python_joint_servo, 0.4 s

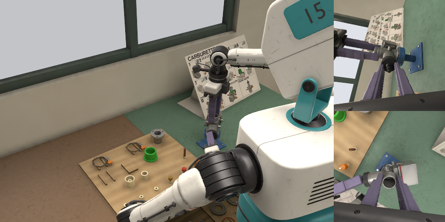R joints 102 6 -105 62 -72 84 -165, 545 -25 142, -1 0 -100, 62 -78 -1, 34. L joints 29 36 -81 123 -51 -62 -164, 470 22 100, 93 -35 -8, -19 -29 -94, 26. Torso joints 388. Base. Camera -437 557 914, 78 -30 -55, -36 -93 1
right.servo_j([1.788, 0.109, -1.827, 1.086, -1.263, 1.472, -2.881])
right.gripper.move(0.034)
left.servo_j([0.499, 0.634, -1.420, 2.144, -0.890, -1.075, -2.859])
left.gripper.move(0.026)
torso.move(0.388)
base.move(0.000, 0.000, 0.000)

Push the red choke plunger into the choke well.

right.servo_j([1.790, 0.112, -1.828, 1.097, -1.267, 1.467, -2.873])
right.gripper.move(0.000)
left.servo_j([0.428, 0.768, -1.440, 2.249, -0.991, -1.080, -2.794])
left.gripper.move(0.031)
base.move(0.000, 0.000, 0.001)
